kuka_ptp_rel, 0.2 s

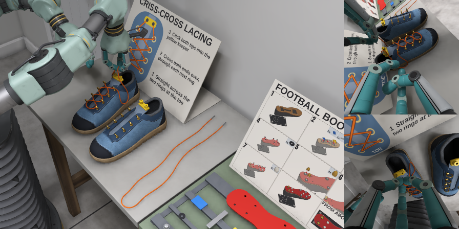R joints 111 -2 -101 50 -98 105 -43, 594 54 171, 4 13 -99, -49 -86 -14, 0, tips 0 -4 145, 7 7 146, -7 6 146. L joints 81 58 -68 121 -105 64 -111, 501 132 143, 37 -67 -64, -90 -43 -6, 21, tips 0 -28 102, 12 -7 146, -12 -7 147. Torso joints 203. Base. Camera 423 -1027 1000, 22 68 -70, 95 -31 0

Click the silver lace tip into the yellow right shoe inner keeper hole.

R: PTP_REL {A1 -0.42, A2 -5.59, A3 -4.32, A4 -9.58, A5 -0.42, A6 6.03, A7 -8.42}
R: GRIP(4.2)
L: PTP_REL {A1 0.03, A2 -0.03, A3 -0.02, A4 0.02, A5 -0.05, A6 0.02, A7 0.06}
